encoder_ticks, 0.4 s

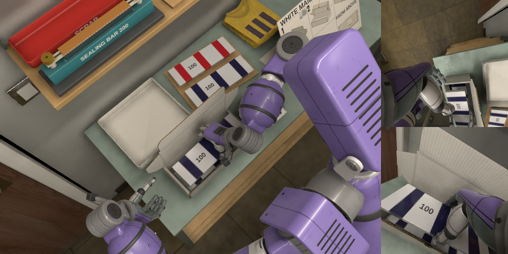R joints 106 9 -103 114 42 -89 117, 418 98 115, 1 12 -99, 100 -7 0, 84, tips 15 -2 125, 21 97 125, 4 98 125, -12 98 122. L joints 52 59 -4 91 95 -115 128, 435 338 210, 16 -89 -42, 35 -35 87, 61, tips 15 -9 125, 21 -85 125, 4 -85 125, -12 -86 122. Torso joints 456. Base. Camera 147 382 1199, 32 -25 -92, -74 -67 -8
3259,2149,882,3347,2524,1030,3374,84,15,-2,125,21,97,125,4,98,125,-12,98,122,2637,2720,2006,3078,3124,735,3510,61,15,-9,125,21,-85,125,4,-85,125,-12,-86,122,456,0,0,2048

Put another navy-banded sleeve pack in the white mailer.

3214,2145,850,3302,2472,1062,3374,70,16,29,125,20,78,127,4,91,125,-12,93,122,2637,2720,2006,3078,3124,735,3510,61,15,-8,125,21,-84,126,4,-84,125,-12,-85,122,456,0,0,2048
